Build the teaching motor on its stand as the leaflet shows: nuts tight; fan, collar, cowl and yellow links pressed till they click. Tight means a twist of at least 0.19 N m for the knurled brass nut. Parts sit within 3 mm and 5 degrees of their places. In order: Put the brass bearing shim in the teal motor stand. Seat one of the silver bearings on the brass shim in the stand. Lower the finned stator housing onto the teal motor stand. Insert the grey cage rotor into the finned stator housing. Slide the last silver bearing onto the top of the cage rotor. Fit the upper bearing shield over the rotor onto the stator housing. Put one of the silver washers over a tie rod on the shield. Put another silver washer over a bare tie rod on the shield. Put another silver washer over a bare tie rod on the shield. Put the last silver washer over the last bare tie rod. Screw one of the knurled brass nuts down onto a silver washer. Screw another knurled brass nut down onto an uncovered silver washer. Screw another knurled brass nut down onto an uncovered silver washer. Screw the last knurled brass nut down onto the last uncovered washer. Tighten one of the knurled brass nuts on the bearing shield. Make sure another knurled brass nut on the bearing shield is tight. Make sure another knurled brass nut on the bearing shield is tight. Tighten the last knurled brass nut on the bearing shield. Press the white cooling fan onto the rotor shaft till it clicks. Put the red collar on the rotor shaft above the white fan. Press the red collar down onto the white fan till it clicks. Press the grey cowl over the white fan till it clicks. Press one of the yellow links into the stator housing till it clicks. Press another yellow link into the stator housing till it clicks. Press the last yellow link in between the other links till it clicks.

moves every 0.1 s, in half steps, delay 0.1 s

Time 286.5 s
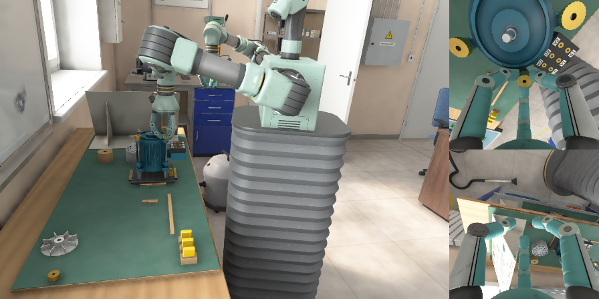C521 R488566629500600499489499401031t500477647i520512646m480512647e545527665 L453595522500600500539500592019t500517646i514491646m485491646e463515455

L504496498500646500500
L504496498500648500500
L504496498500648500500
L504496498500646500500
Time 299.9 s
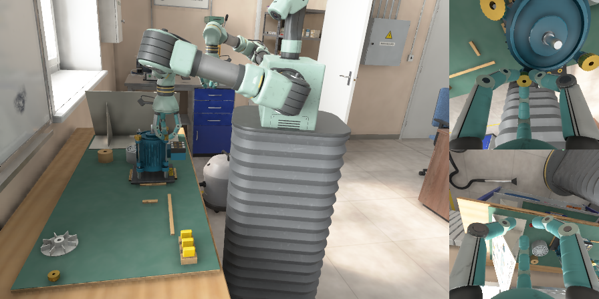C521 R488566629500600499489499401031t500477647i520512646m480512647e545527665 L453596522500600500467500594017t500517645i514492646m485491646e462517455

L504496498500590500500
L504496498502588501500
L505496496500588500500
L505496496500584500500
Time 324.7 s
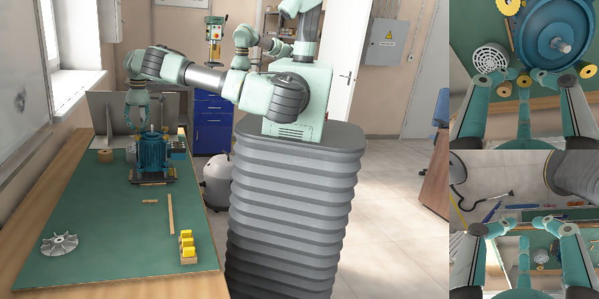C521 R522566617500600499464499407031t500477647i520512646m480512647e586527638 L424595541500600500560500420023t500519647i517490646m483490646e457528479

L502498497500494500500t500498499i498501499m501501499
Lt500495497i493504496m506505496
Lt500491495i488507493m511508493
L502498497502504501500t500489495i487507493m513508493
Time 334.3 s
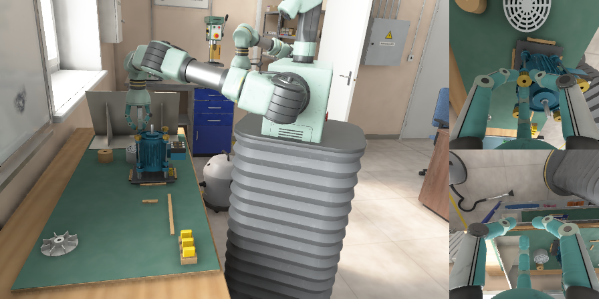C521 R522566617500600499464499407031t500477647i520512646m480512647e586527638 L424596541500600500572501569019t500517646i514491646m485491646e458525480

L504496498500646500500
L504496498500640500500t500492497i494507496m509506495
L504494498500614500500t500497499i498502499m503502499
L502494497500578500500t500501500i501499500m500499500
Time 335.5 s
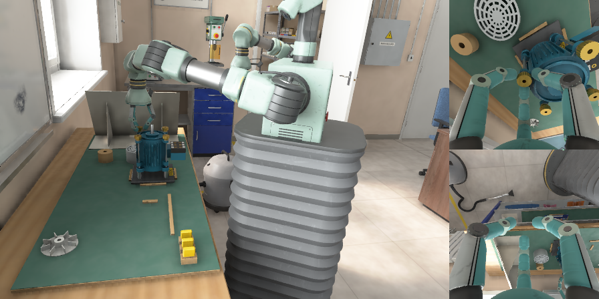C521 R522566617500600499464499407031t500477647i520512646m480512647e586527638 L424595541500600500591500542028t500522646i519488646m481489646e458525480

L503498495500354500500t500501500m499499500
L502498497502354501500t500501500
L502496497502354501500m499500500
L502496497500354500500
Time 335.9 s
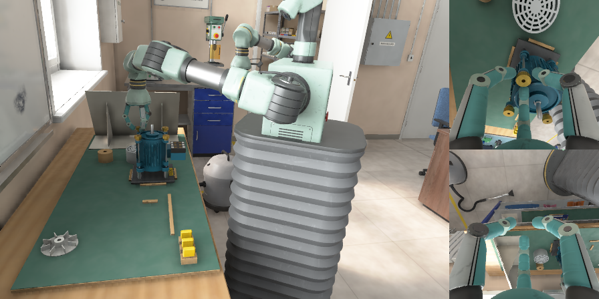C521 R522566617500600499464499407031t500477647i520512646m480512647e586527638 L424595541500600500538500593031t500523646i520488647m480488646e458525480

L502496497500354500500
L502498497500354500500
L502498497500354500500
L502498494500354500500
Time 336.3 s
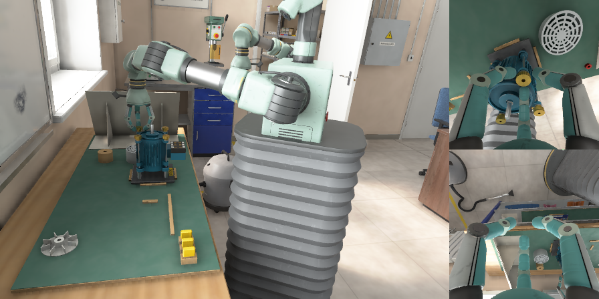C521 R522566617500600499464499407031t500477647i520512646m480512647e586527638 L424595541500600500455500589031t500524646i520488647m479488646e458525480

L503498495500354500500
L503498495500354500500
L504498498500354500500
L502496497500354500500
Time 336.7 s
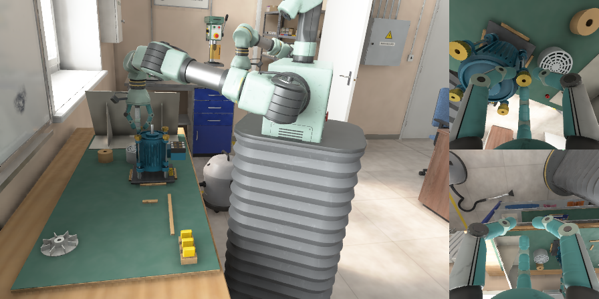C521 R522566617500600499464499407031t500477647i520512646m480512647e586527638 L424595541500600500403500524031t500524646i520488647m479488646e458526479

L502496497500354500500
L502498497500354500500i501499500
L503498495500352500500
L503498495500352500500
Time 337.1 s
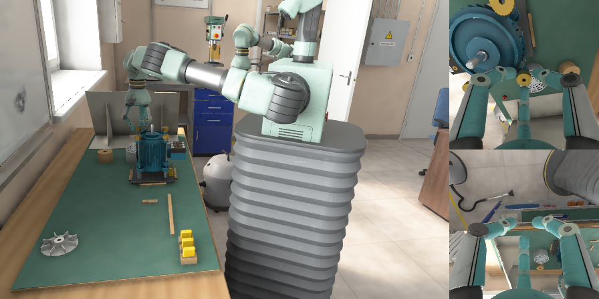C521 R522566617500600499464499407031t500477647i520512646m480512647e586527638 L424595541500600500425500434031t500524646i521488647m479488646e458526479

L503498495500354500500
L502498497500354500500e500516507
L502498497500354500500
L502498497500358500500t500496500i496502500m503502500
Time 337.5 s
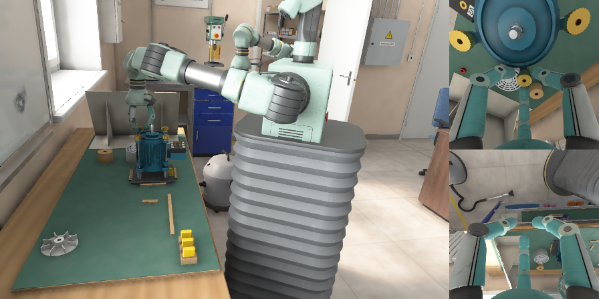C521 R522566617500600499464499407031t500477647i520512646m480512647e586527638 L424595541500600500491500400032t500524646i521488647m479488646e458527479

L502496497500386500500t500495500i495503500m504502500
L502498497500420500500t500495500m504502500
L502496497500456500500t500495500i495503500m504502500
Lt500501500m504502500
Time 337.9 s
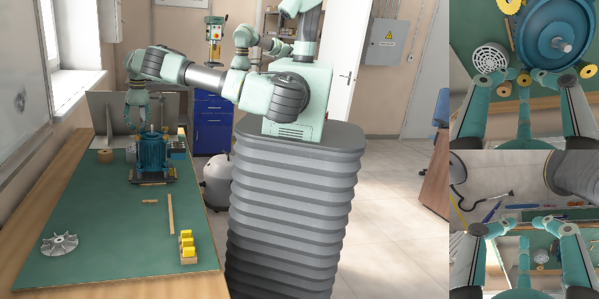C521 R522566617500600499464499407031t500477647i520512646m480512647e586527638 L424595541500600500558500418024t500520647i517490647m482490646e457528479

Lt500497498i496502498m503502498
L504498498t500493497i492505495m507504496
Lt500489496i488507493m511506494
L505498496502504501500m511506494
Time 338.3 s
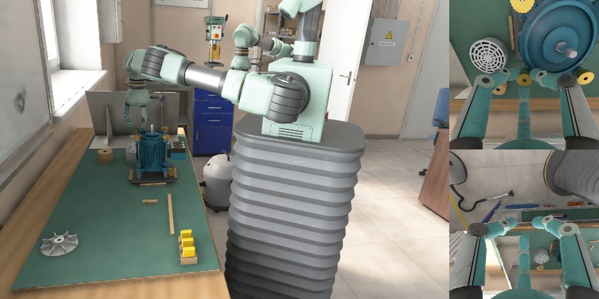C521 R522566617500600499464499407031t500477647i520512646m480512647e586527638 L424595541500600499565499424020t500519646i515492646m484491646e457528479

L502496497502516501500t500490495
L502496497502536501500
L502496497500574500500m512507494
L502496497500610500500i489508493m512506494
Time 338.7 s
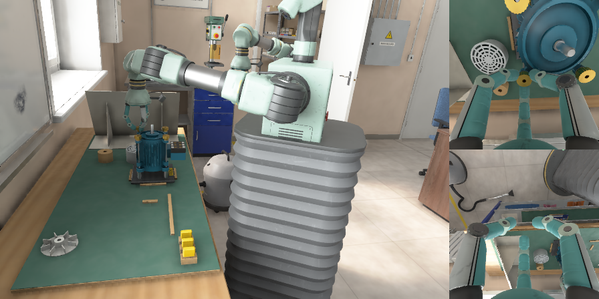C521 R522566617500600499464499407031t500477647i520512646m480512647e586527638 L424595541500600500555500416019t500518646i514491646m484492646e457528479

L502496497500634500500
L502496497500644500500
L502496497500646500500
L502496497500646500500
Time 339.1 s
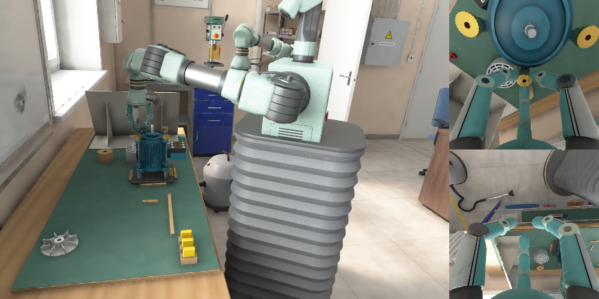C521 R522566617500600499464499407031t500477647i520512646m480512647e586527638 L424595541500600500493500400019t500518646i514491646m484492646e457527479

L502496497500646500500
L502496497500646500500
L502496497500646500500
L502496497502646501500
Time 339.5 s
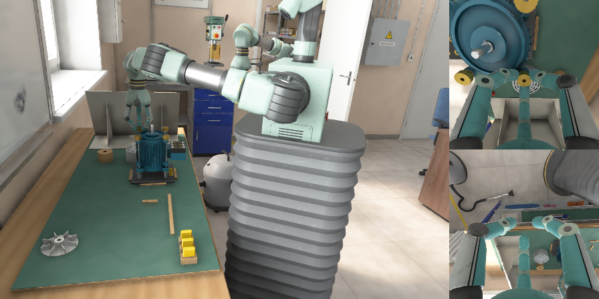C521 R522566617500600499464499407031t500477647i520512646m480512647e586527638 L424595541500600500414500449019t500518646i515491646m485492646e458527480

L502496497502648501500
L502496497500648500500
L502496497500646500500
L502496497500646500500t500491496i489509493
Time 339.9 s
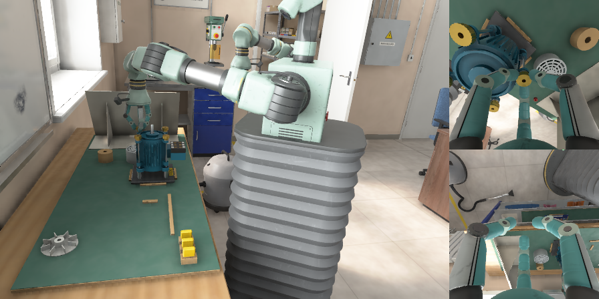C521 R522566617500600499464499407031t500477647i520512646m480512647e586527638 L424595541500600500403500522019t500517646i515491646m485492646e458526479

L502496497500646500500
L502496497500646500500
L502494497500646500500
L502494497500646500500
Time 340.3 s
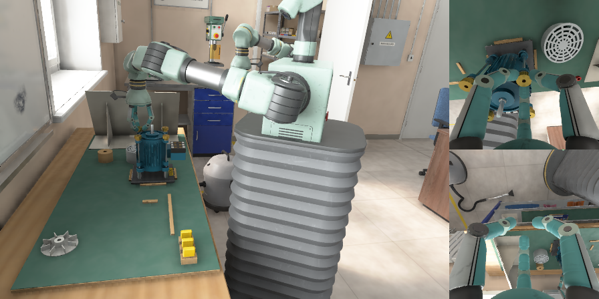C521 R522566617500600499464499407031t500477647i520512646m480512647e586527638 L424596541500600500462501593019t500517646i515491646m485492646e458525480

L502494497500648500500
L502496497502648501500i489510493m513505493
L502496497502646501500
L502494497500646500500
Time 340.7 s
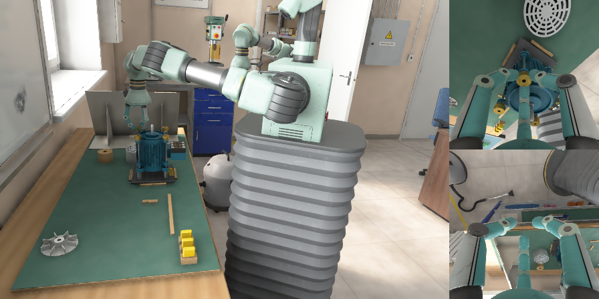C521 R522566617500600499464499407031t500477647i520512646m480512647e586527638 L424596541500600499536501593019t500517646i515491646m485492646e458525480

L502494497500646500500
L501494498500646500500
L501494498501646498500
L502494497500642500500t500493497i491507495m509504495
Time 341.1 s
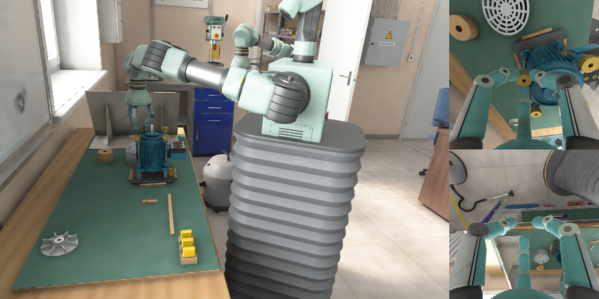C521 R522566617500600499464499407031t500477647i520512646m480512647e586527638 L424596541500600500594500534019t500518646i515492646m485491646e458525480

L504494498500616500500t500497499i497502499m503501499
L504494498500578500500t500501500i501499500m499499500
L502496497500528500500t500502500i502499500m499499500
L502496497500482500500t500503500i503499500m498498500
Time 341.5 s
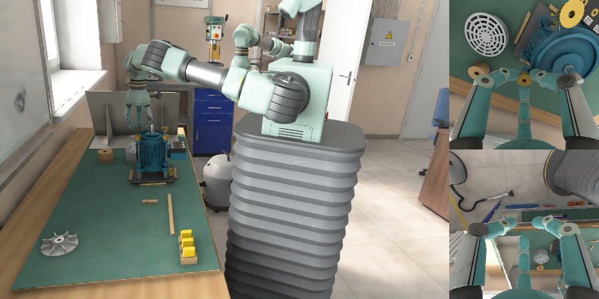C521 R522566617500600499464499407031t500477647i520512646m480512647e586527638 L424595541500600500592500461022t500519646i516491646m483491646e458524480

L503498495500432500500i503499500
L503498495500390500500
L503500495500366500500t500501500i502499500m499499500
L502498497500356500500t500502500i502499500m498499500
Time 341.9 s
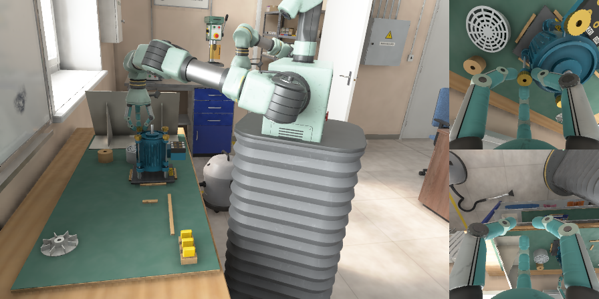C521 R522566617500600499464499407031t500477647i520512646m480512647e586527638 L424595541500600500600500491027t500522646i518490646m482489646e458524480

L502498497500354500500i502499500
L502496497502354501500
L503498495502354501500
L503498495502354501500
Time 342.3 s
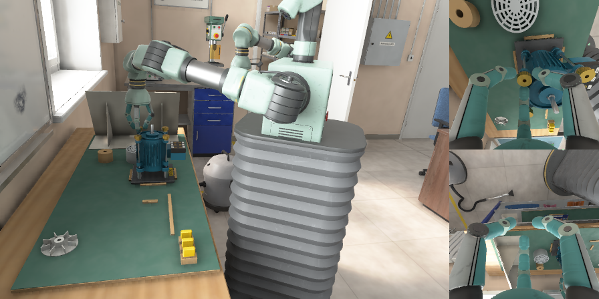C521 R522566617500600499464499407031t500477647i520512646m480512647e586527638 L424595541500600500565500576031t500524646i520489646m480488646e458525480

L502498497500354500500
L502498497500354500500
L504496498500354500500
L504496498500354500500
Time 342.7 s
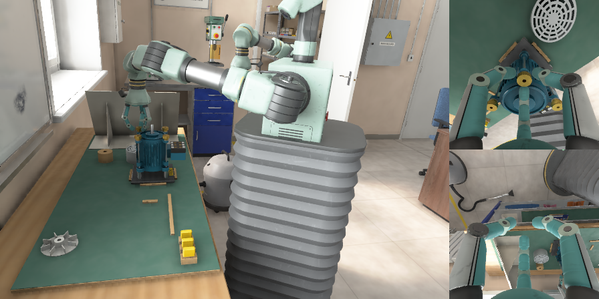C521 R522566617500600499464499407031t500477647i520512646m480512647e586527638 L424595541500600500496500600031t500524646i521489646m480488646e458525480

L502496497500352500500
L502498497500352500500
L503498495500354500500
L503498495500354500500
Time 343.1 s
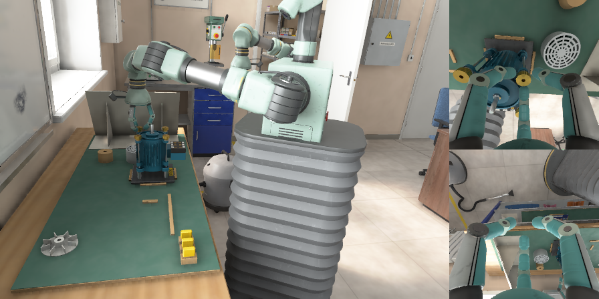C521 R522566617500600499464499407031t500477647i520512646m480512647e586527638 L424595541500600500415500553031t500524646i521489646m480488646e458525480

L503498495500354500500
L502498497500354500500
L502498497500354500500
L502498497500354500500
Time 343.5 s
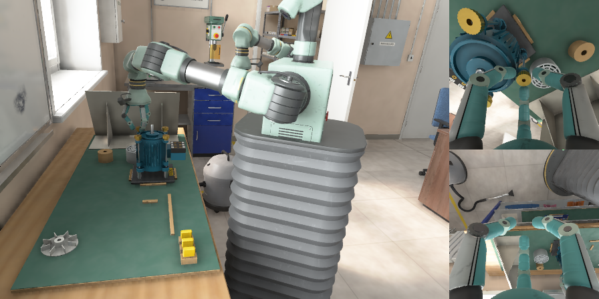C521 R522566617500600499464499407031t500477647i520512646m480512647e586527638 L424595541500600500404500471031t500524646i521489646m480488646e458526479

L503498495500354500500
L503498495500354500500
L503498495500354500500
L502496497500352500500
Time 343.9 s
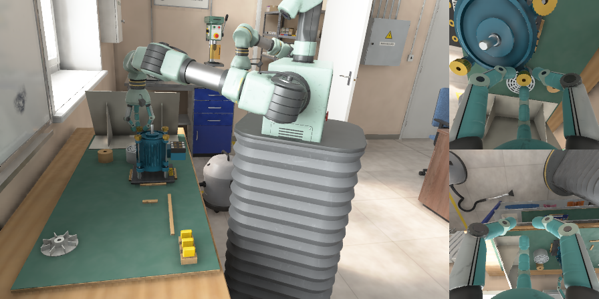C521 R522566617500600499464499407031t500477647i520512646m480512647e586527638 L424595541500600500460500409031t500524646i521489646m480488646e458526479

L502496497500352500500e500516507
L502496497500358500500t500496500i497501500m503502500
L504498498500386500500t500495500i496502500
L502498497500420500500m504502500
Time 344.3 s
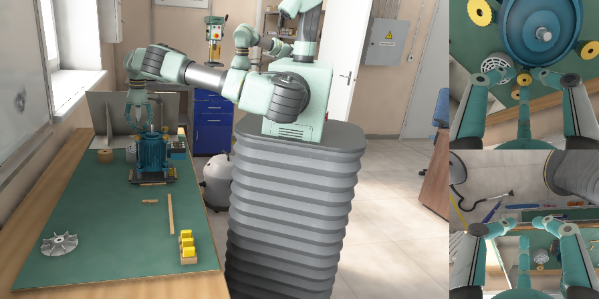C521 R522566617500600499464499407031t500477647i520512646m480512647e586527638 L424595541500600500542500409028t500522646i519489646m481489646e457528479

L502498497500458500500t500495500i496502500m504502500
L502498497500482500500t500501500i496502500m504502500
Lt500498499i499501499m501501499
Lt500494497i494503497m505503497
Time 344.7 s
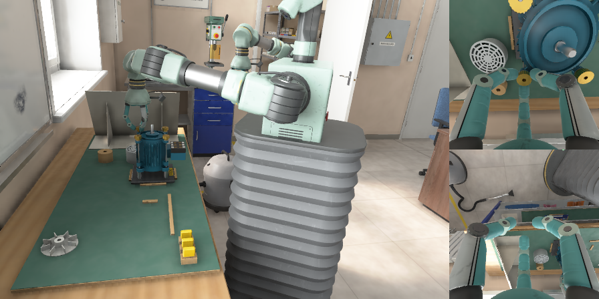C521 R522566617500600499464499407031t500477647i520512646m480512647e586527638 L424595541500600500564499424022t500520647i516491647m484491647e457528479

Lt500489495i489506494m510506494
L503496495502500501500t500486494i485508492m515508492
L503496495t500480490i478512486m522512486
L503498495502508501500t500482491i480511488m520511488
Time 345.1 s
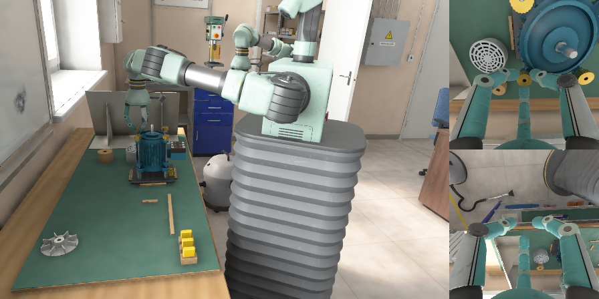C521 R522566617500600499464499407031t500477647i520512646m480512647e586527638 L424595541500600500565499424019t500518646i515492646m485492645e457528479

L502498497500546500500t500486494i484509491m516510491
L502498497500592500500
L502496497500626500500
L502498497500638500500t500486493
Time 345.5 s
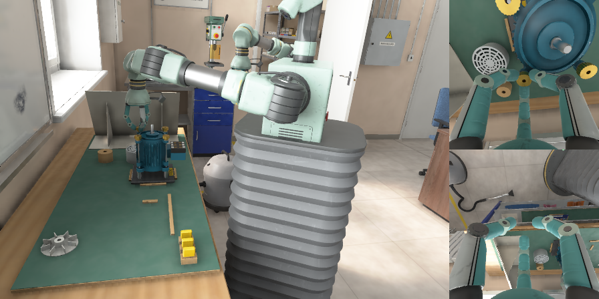C521 R522566617500600499464499407031t500477647i520512646m480512647e586527638 L424595541500600500547500412018t500517646i514491645m485492645e457528479

L502498497500642500500t500484492i482512489m519510489
L502498497500642500500t500482490i480514486m522511486
L502496497500644500500t500480489i478516484m524512484
L502496497500644500500
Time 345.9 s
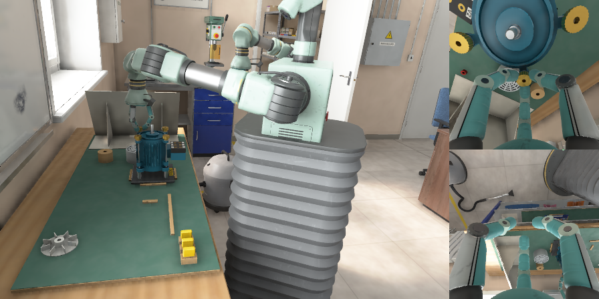C521 R522566617500600499464499407031t500477647i520512646m480512647e586527638 L424596541500600500467500406018t500517646i514490645m485493645e458527479

L502496497500644500500
L502496497502642501500m524510485
L502496497502642501500
L503496495500642500500
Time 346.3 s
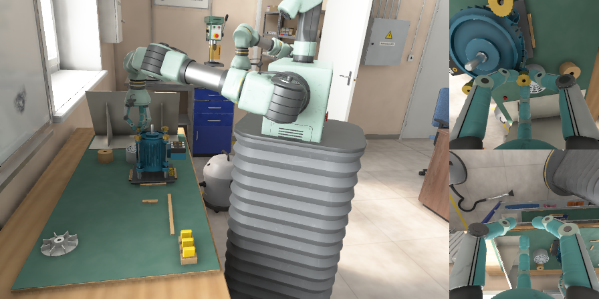C521 R522566617500600499464499407031t500477647i520512646m480512647e586527638 L424596541500600500404500471017t500517646i514490645m485493645e458526479

L503496495500642500500
L502496497500640500500
L502496497500626500500t500481490i479518484m525510485
L503496495500610500500t500487494i486515490m519505491
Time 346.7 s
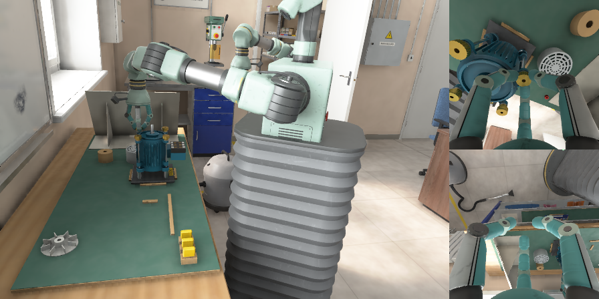C521 R522566617500600499464499407031t500477647i520512646m480512647e586527638 L424596541500600500409500542017t500516646i514490645m485493645e458526479

L503496495500596500500t500488494m518504491
L503496495500590500500m519504491
L502496497500588500500t500486493i485515489m520505490
L502496497500590500500t500484491i483517487m523506487
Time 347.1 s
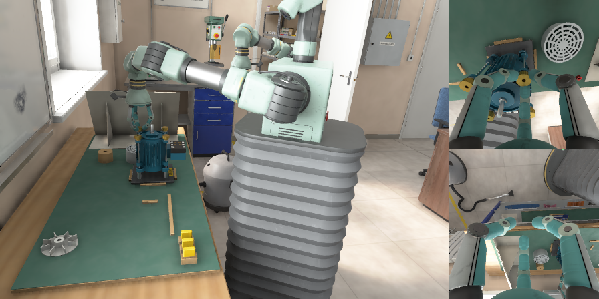C521 R522566617500600499464499407031t500477647i520512646m480512647e586527638 L424596541500600500450500587018t500517646i514490645m485493645e458526480

L501496496500590500500t500482490i481518485m525507486
L501496496500588500500t500481490i480519484m526508485
L501496496500576500500i480520484m527507485
L501496496502562501500m527506485
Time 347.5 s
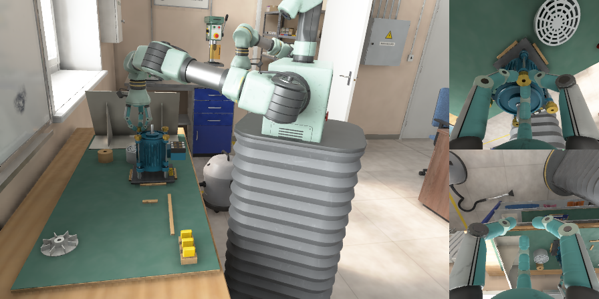C521 R522566617500600499464499407031t500477647i520512646m480512647e586527638 L424596541500600499500501600017t500516645i513489645m485494645e458525480

L501496496502544501500
L501496496502532501500i481523483m528504484
L501496496500522500500
L501496496500518500500
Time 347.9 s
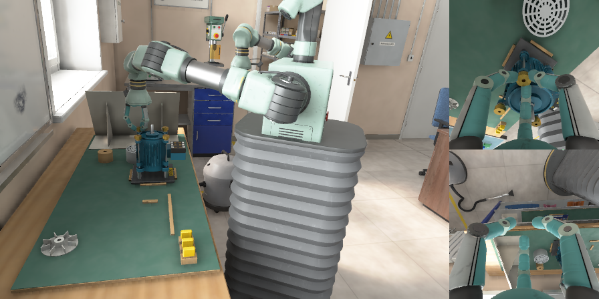C521 R522566617500600499464499407031t500477647i520512646m480512647e586527638 L424596541500600500531500595017t500516645i513489645m484495645e458525479

L501496496500518500500t499482490i482524483m529502484
L502498497500500500500
hold
hold
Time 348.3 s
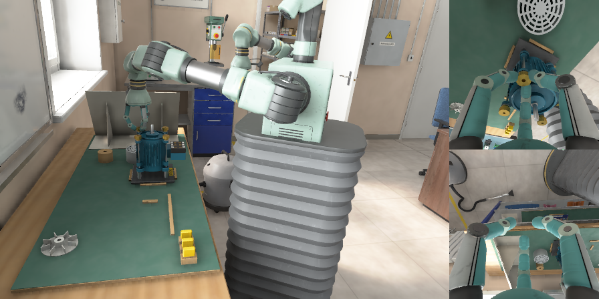C521 R522566617500600499464499407031t500477647i520512646m480512647e586527638 L424596541500600500537500593017t500516645i513489645m485494645e458525480

Lt499482490i482524483m529501484
hold
Lt499483491i482523484m528503485
Lt500492496i490510494m512503494
Lt500501500i499500500m500501500
Lt500502500i501500500m499499500
Lt500502500i503499500m499498500
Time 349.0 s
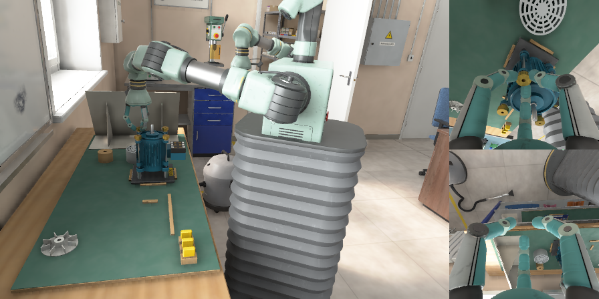C521 R522566617500600499464499407031t500477647i520512646m480512647e586527638 L424596541500600500534500594019t500517646i514488646m484495645e458525480

Lt500502500i503500500m499497500
hold
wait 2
L503484495500494500500
L503466495500486500500
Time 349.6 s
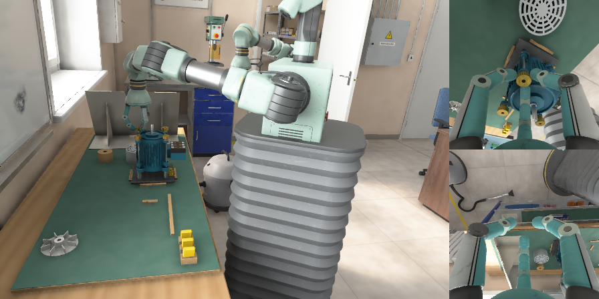C521 R522566617500600499464499407031t500477647i520512646m480512647e586527638 L424596541500600500535500594025t500520646i517488646m482492646e458525480

L507452497500464500500t500502500i501500500m499499500
L513452499502436501500t500503500i502500500m498498500
L523460501500414500500i503500501m498497501
L531470501500402500500t500502501
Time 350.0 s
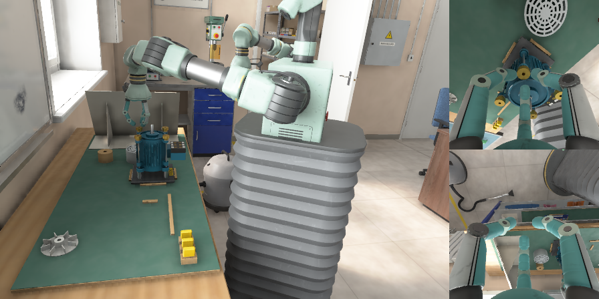C521 R522566617500600499464499407031t500477647i520512646m480512647e586527638 L425590541500600500518500598027t500522646i518488646m481491646e459522479

L538480504500400500500
L541486504500400500500i501500500
L544492506500400500500
L543496505500400500500i501500500
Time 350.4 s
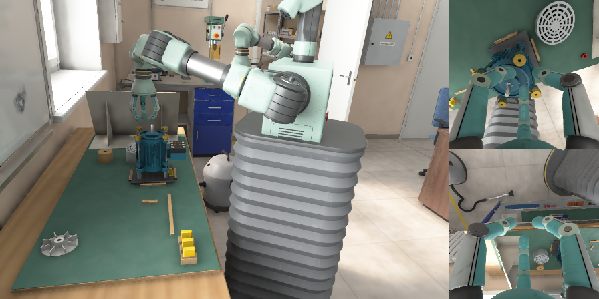C521 R522566617500600499464499407031t500477647i520512646m480512647e586527638 L431586542500600500455500589031t500524647i520488647m480489647e459517478

L544500506500398500500
L542502506500398500500
L543504505500400500500
L543504505500400500500
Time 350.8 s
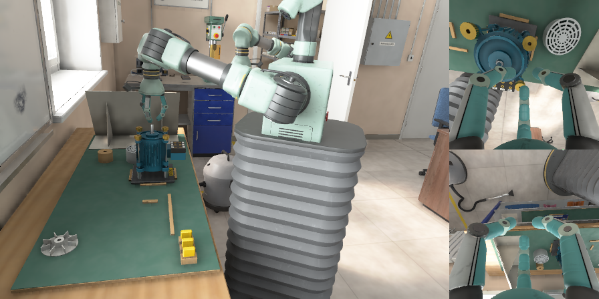C521 R522566617500600499464499407031t500477647i520512646m480512647e586527638 L438586544500600500412500548031t500524647i521488647m480489647e459517477

L543508505500400500500
L542510506502398501500
L540514505502400501500
L534520504500400500500
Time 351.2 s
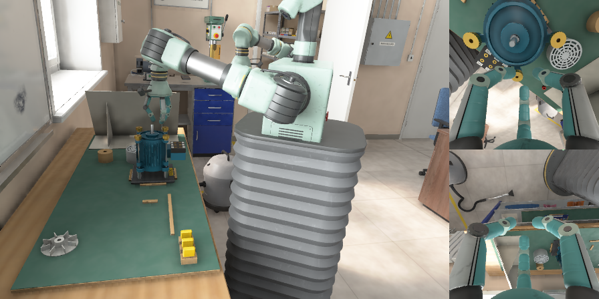C521 R522566617500600499464499407031t500477647i520512646m480512647e586527638 L445588545500600500400500491031t500524647i521488647m480489647e459517477

L526530501501418498500
L514540500501448498500
L507536497500476500500
L502522497500492500500
